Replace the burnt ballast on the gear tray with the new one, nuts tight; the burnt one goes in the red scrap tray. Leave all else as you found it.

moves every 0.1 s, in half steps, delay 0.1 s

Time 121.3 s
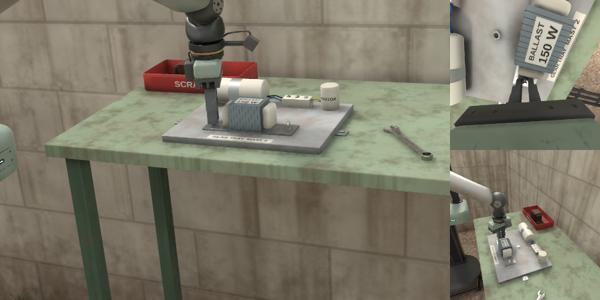C522 R485623597500600500495500400012e430527535

R500500500500550500500
R500500500500594500500
R500500500500612500500e491476526
R500500500500614500500
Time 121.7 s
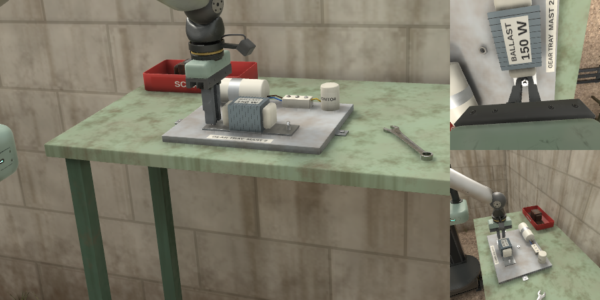C522 R485623597500600500449500414012e429525538

R500500498500614500500
R500500498500616500500
R500500498500616500500
R500500498498616502500
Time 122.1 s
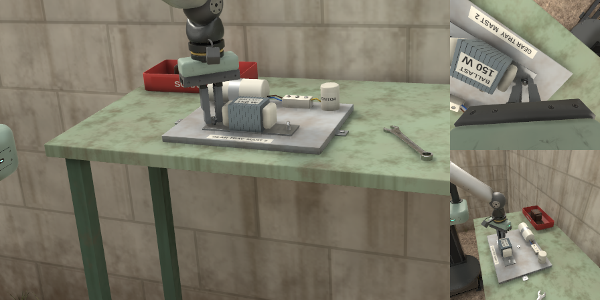C522 R485623597500600501401500486012e426519545

R500500498498616502500
R500500498500614500500e489486532
R500500498500614500500
R500500498500614500500
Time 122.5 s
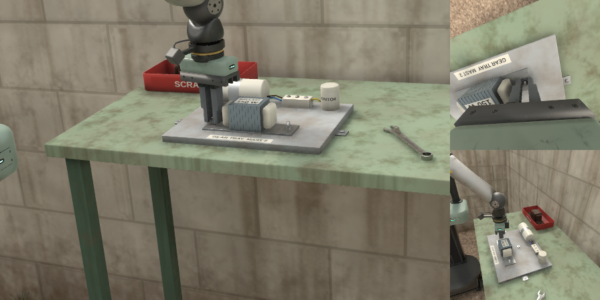C522 R485623597500600501427500568012e423515553

R500500500500616500500
R500500500500616502500
R500500500500614502500
R500500500500614500500
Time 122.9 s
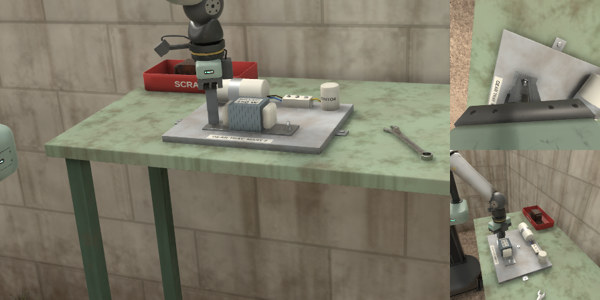C522 R485623597500600500508500600012e421512561

R500500500498616500500
R500500500500614500500
R500500500500614500500e491496530
R500500500500614500500
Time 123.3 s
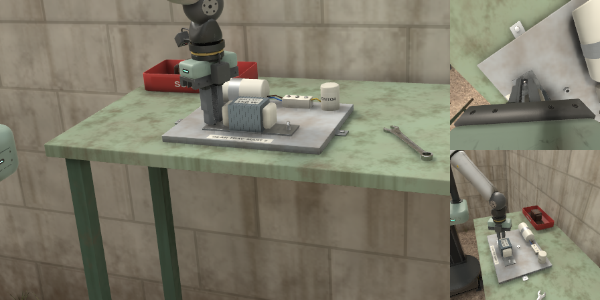C522 R485623597500600500582500557012e418511569

R500500500500616500500
R500500500500616500500
R500500500500614500500
R500500500500606500500
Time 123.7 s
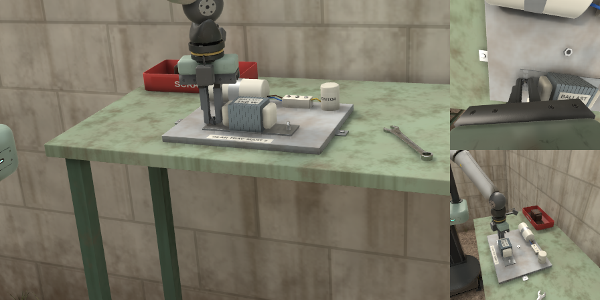C522 R485623597500600500596500471012e415510577

R500500500500566500500
hold
hold
R500500500500500500500
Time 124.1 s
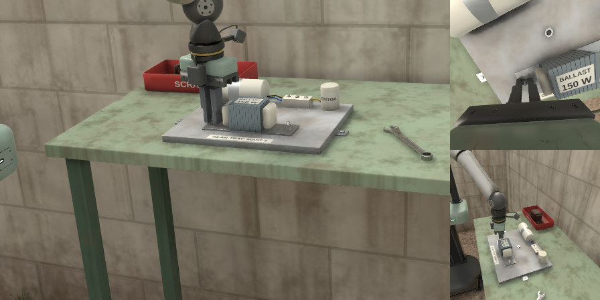C522 R485623597500600500577500436012e414511582

hold
R500500500500500500510
R500500500500500500508
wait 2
R500500500500492500500
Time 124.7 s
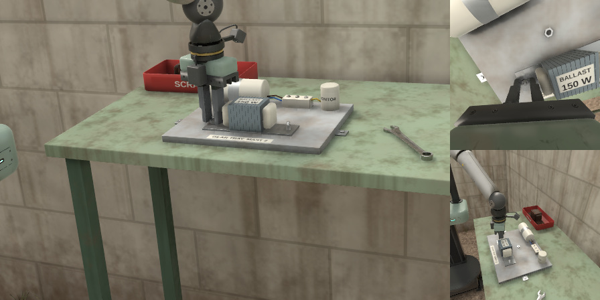C522 R485623597500600500576500436020e414511582

R500500500500452500500
R500500500500408500500
R500500500500390500500
R500500500500388500500
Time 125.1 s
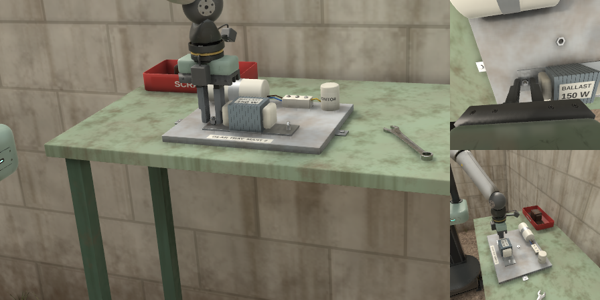C522 R485623597500600500595500468020e415510579

R500500500500388500500e514502459
R500500500500388500500
R500500500500386500500
R500500500500388500500
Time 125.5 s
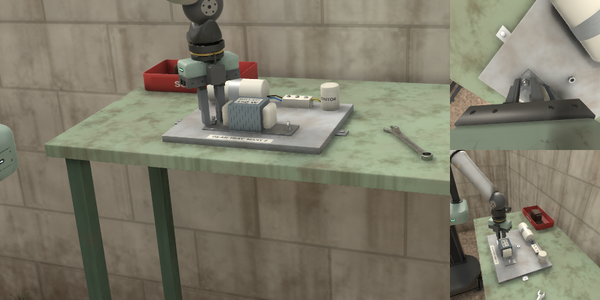C522 R485623597500600500586500551020e417511570

R500500500500388500500
R500500500500388500500
R500502500500388500500
R500500500500388500500
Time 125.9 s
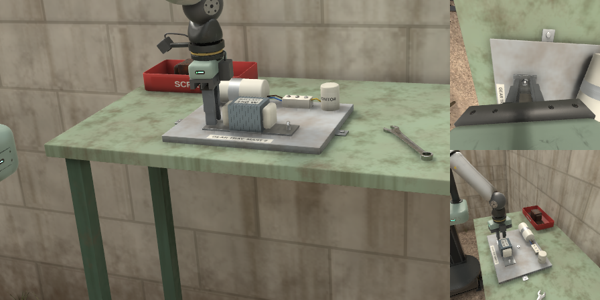C522 R485623597500600500515500599020e420512562

R500500500500388500500
R500500500500388500500e516516461
R500500500500388500500
R500500500500388500500
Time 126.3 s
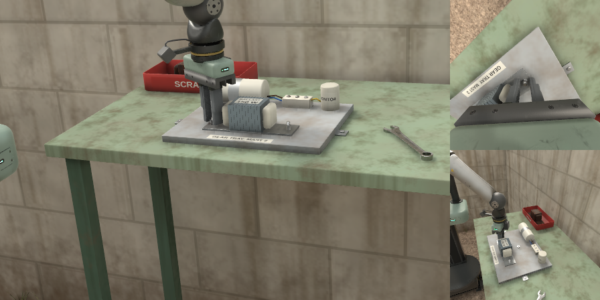C522 R485623597500600500434500575020e423514554

R498502500500388500500
R500500500500388500500
R500500500500388500500
R500500500500388500500
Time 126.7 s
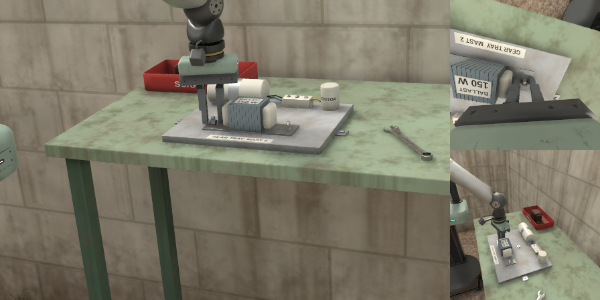C522 R485623597500600500400500498020e426518547

R500502498500388500500e514526465
R500500500500388498500
R500500500500388500500
R500500500500394500480
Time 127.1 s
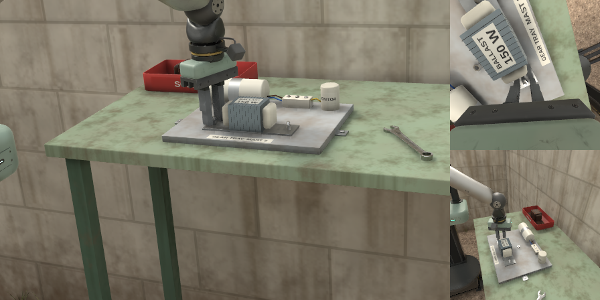C522 R485623597500600500437500422020e428523539

R502500500500436500500
R500500500500480500500
hold
R498500500500508500500
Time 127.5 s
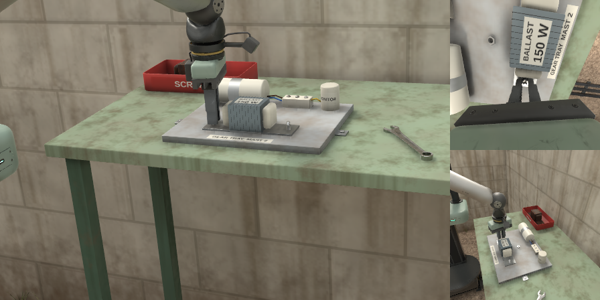C522 R486623597500600500483500401012e430527536

R498500500500550500500
R498500500500594500500e493482518
R498500500500612500500
R498500500500616500500
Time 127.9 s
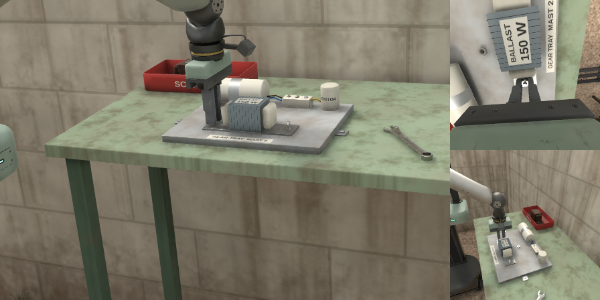C522 R486623597500600500448500415012e429524538

R498502500500616502500
R500502500500614502500
R500502500500614500500
R500500500500616500500
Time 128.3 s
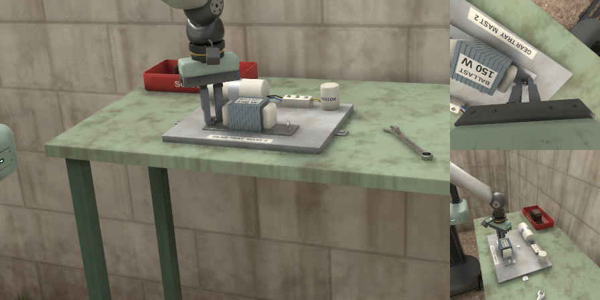C522 R485623597500600500401500487012e426519545

R500500500500616502500
R500500500500616500500
R500500500500616500500
R500500500500614500500e491492532
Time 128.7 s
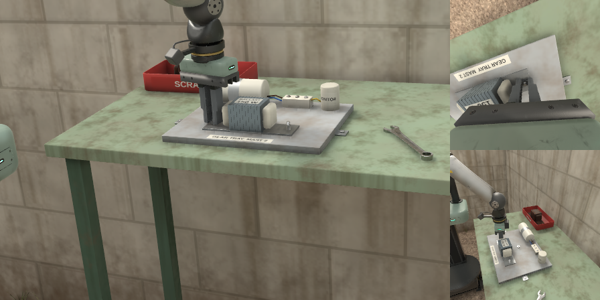C522 R485623597500600500428500569012e423514554

R500500500500614500500
R502500500500616500500
R502500500500616500500
R502500500500614500500
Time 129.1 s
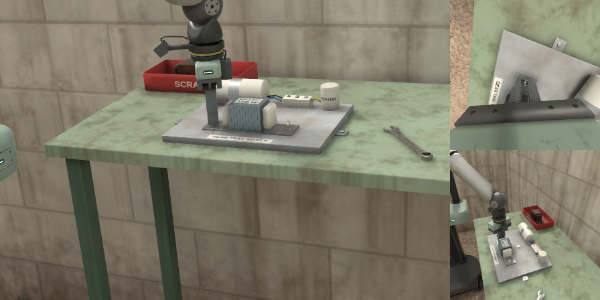C522 R485623597500600500509500600012e420512562

R502500500500614500500
R500500498500616500500
R500502498500616500500
R500502498500614500500
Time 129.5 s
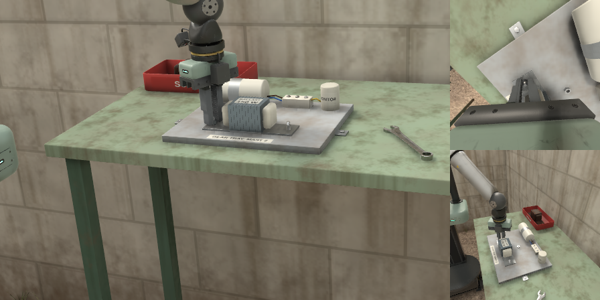C522 R485623597500600500583500555012e418511570

R500502498500614500500
R500502498500616500500e491502532
R500502498500616500500
R500500498500606502500
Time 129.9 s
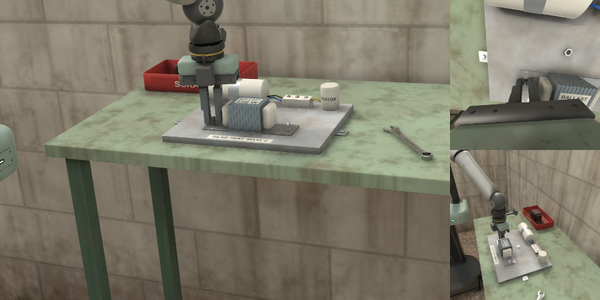C522 R485623597500600501595500470012e415511578

R500500498498564502500
R500500498498522500500
hold
hold
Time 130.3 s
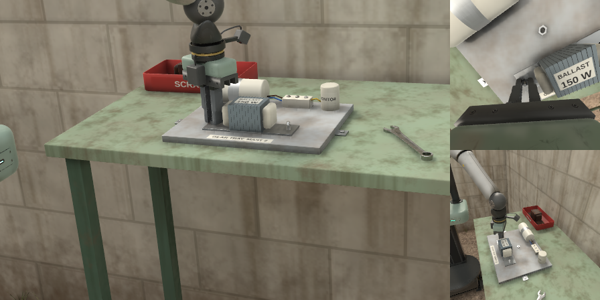C522 R485623597500600500568500427012e414511583

R500500498500498500510
R500500498500498500508
R500500500
hold
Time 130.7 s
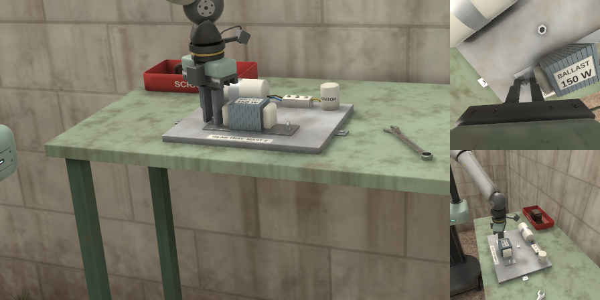C522 R486623597500600501568500427020e414511582

R498502502500492500500
R500502500500452500500
R500500500500408500500
R500498500500390500500
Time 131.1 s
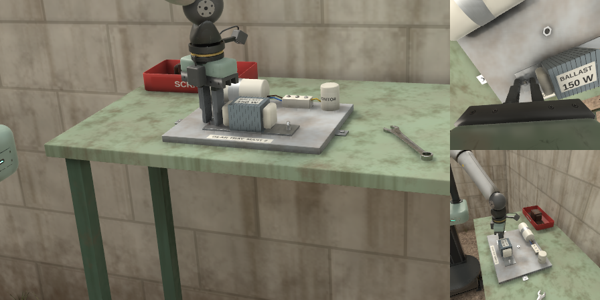C522 R485623597500600500579500439020e414511581

R500500500500388500500
R500500500500388500500
R500500500500388500500
R500500500500388500500e514502459
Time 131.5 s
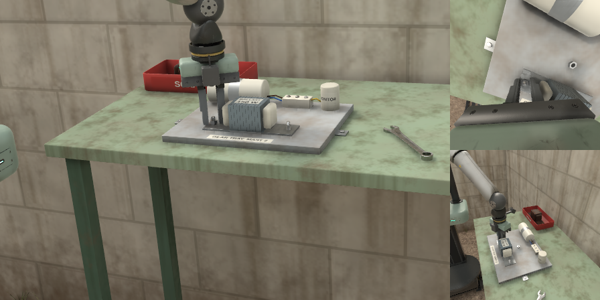C522 R485623597500600500598500520020e416511574

R500500500500388500500
R500500500500388500500
R500500500500388500500
R500500500500388500500
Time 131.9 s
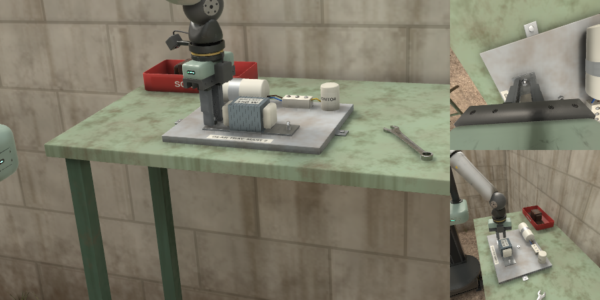C522 R485623597500600500548500588020e419511565

R500500500500388500500
R500500500500386500500
R500502500500388500500
R500502500500388500500
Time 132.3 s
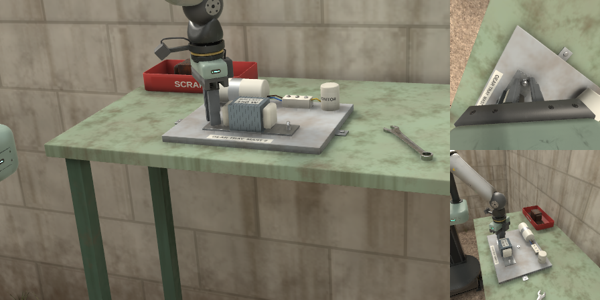C522 R485623597500600500463500593020e422513558

R500500500500388500500
R500500500500388500500e516520459
R500500500500388500500
R500500500500388500500
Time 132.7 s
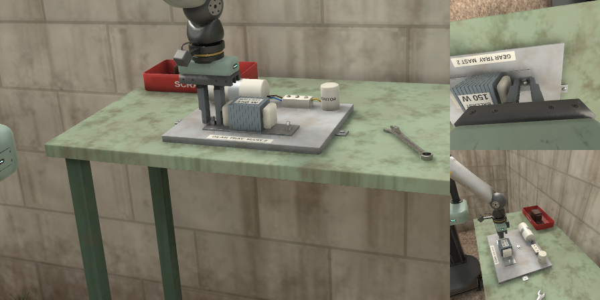C522 R485623597500600500405500532020e425517549

R500500500500388500500
R500500500500386500500
R500500500500388500500
R500500500500388500500
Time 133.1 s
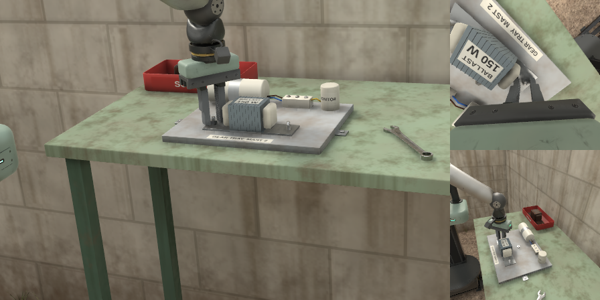C522 R485623597500600500415500448020e428522542

R500500500500396500480
R500500500500436500500
R498502500500478500500
hold
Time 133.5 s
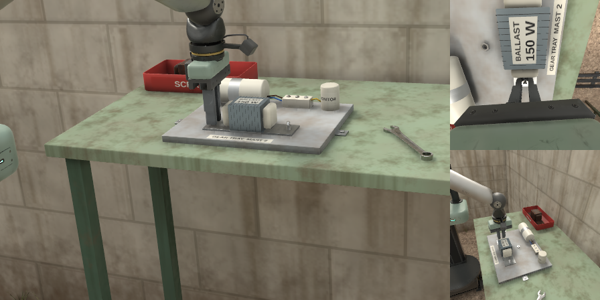C522 R486623597500600500469500405013e430526537

R500502500500508500500
R498502500500550500500e498494508
R498502500500594500500
R498502500500612500500
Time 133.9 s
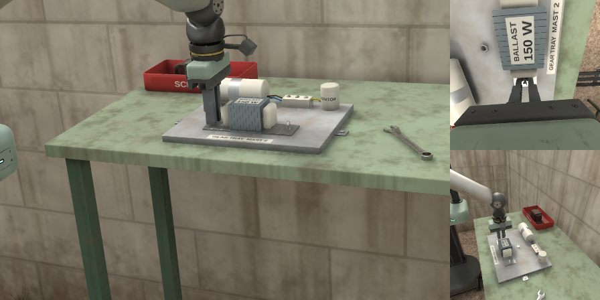C522 R486623597500600500456500410012e429525538

R500502500500616500500
R500502500500618502500
R500502500500616502500
R500502500500614500500
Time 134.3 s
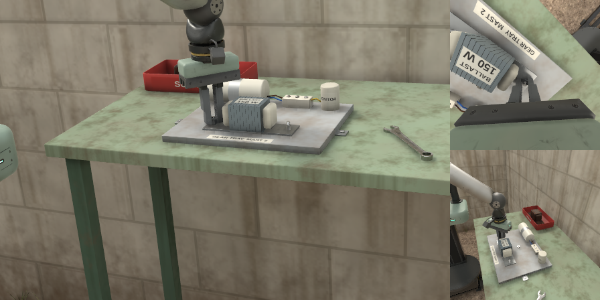C522 R485623597500600500403500477012e426520545

R500502500500614500500e489484532
R500502500500616500500
R500502500500616500500
R500502500498614502500
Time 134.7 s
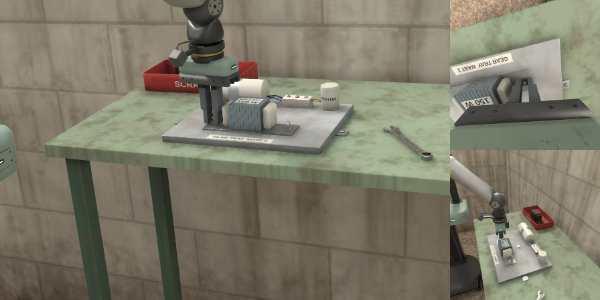C522 R485623597500600501421500562012e423515552

R500502500500614502500
R500502500500616500500
R500502500500616500500
R500502500498614500500
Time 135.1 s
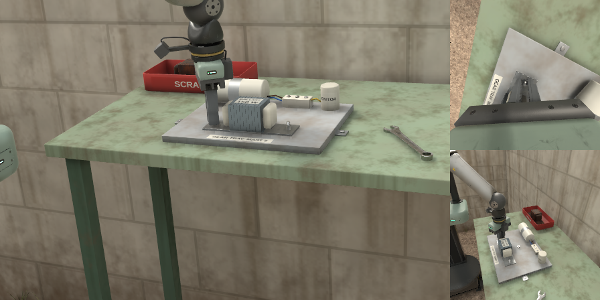C522 R485623597500600500487499599012e421512561

R500502500498614500500e491494532
R500502500500616500500
R500502498500616500500
R500502498500614500500
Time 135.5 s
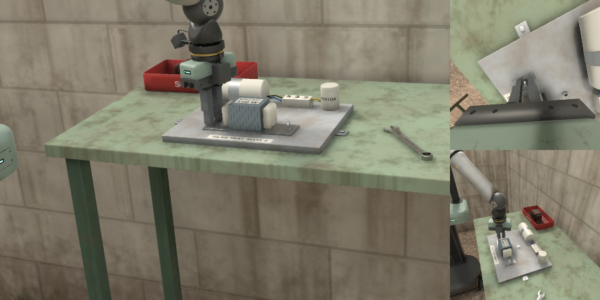C522 R485623597500600500577500564012e418511568

R500502498500614500500
R500502498500616500500
R500502498500616500500
R500502498498614502500
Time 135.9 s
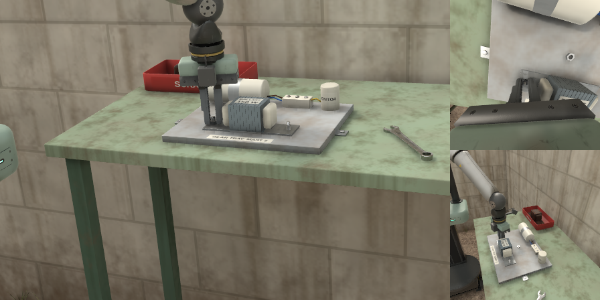C522 R485623597500600501598500480012e416511577

R500502498498606502500
R500502498500566500500
R500502500500522500500
hold
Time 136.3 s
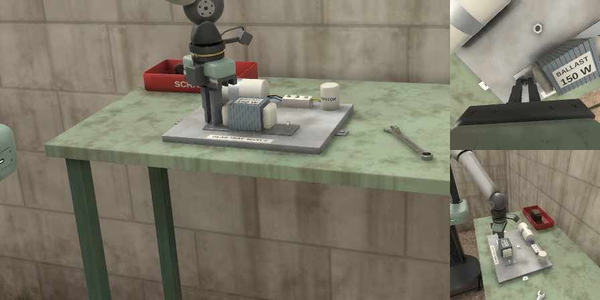C522 R485623597500600501560501420012e414512584

hold
R500502498498498500510
R500502498498498500508
hold
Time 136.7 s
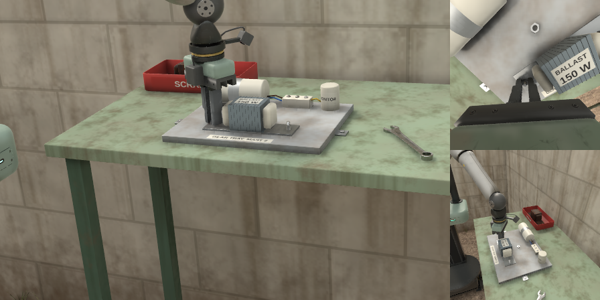C522 R485623597500600500558500419022e413512584

hold
R500498502500492500500
R500500502500452500500
R500500500500408500500
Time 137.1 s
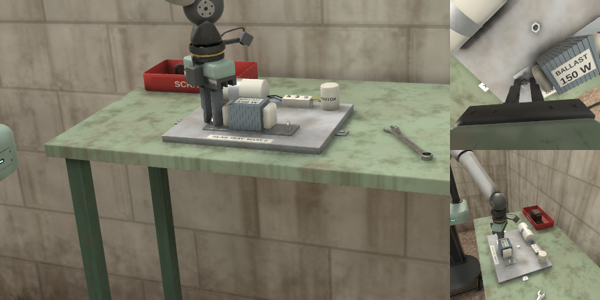C522 R485624597500600500561500421020e413512584

R500500498500390500500
R500500500502388500500
R500500502500388500500e514498457
R500500500500388500500
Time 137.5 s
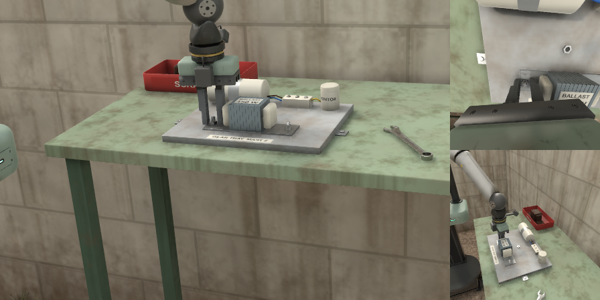C522 R485624597500600500599500486020e416511577

R500500500500388500500
R500500500500388500500
R500500500500388500500
R500500500500388500500
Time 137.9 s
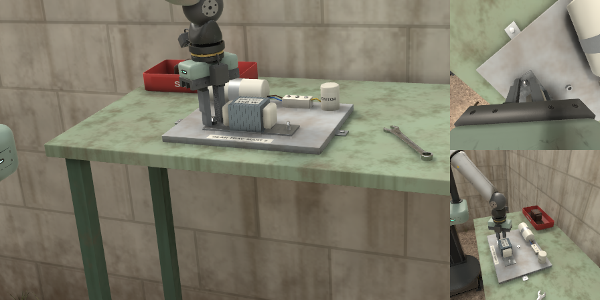C522 R485624597500600500574500567020e418511568

R500500500500388502500
R500500500500388500500
R500500500500388500500
R498500500500388500500
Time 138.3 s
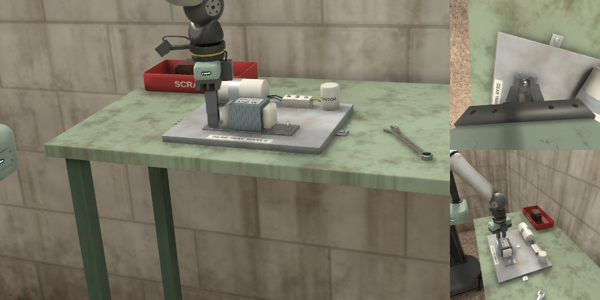C522 R486623597500600500496500600020e421512560

R500502500500388500500
R500500500500388500500
R500500500500388500500e514520459
R500500500500388500500
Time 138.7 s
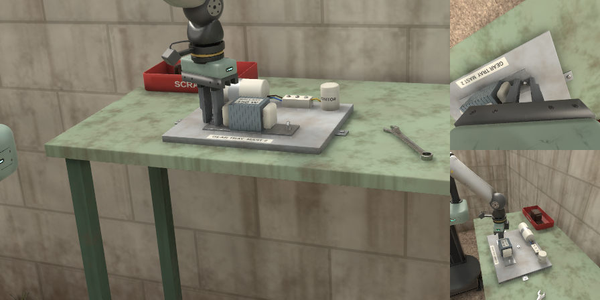C522 R485624597500600500421500561020e424515553

R500500498500388500500
R500500500500386500500
R500502500500386500500
R500502500500388500500
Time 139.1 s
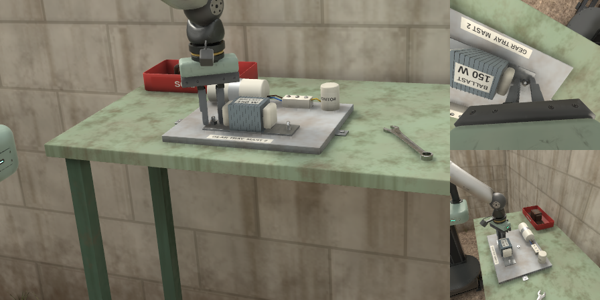C522 R485623597500600500402500479020e427520545

R500500500500388500500
R500500500500396500480
R500500500500436500500
hold
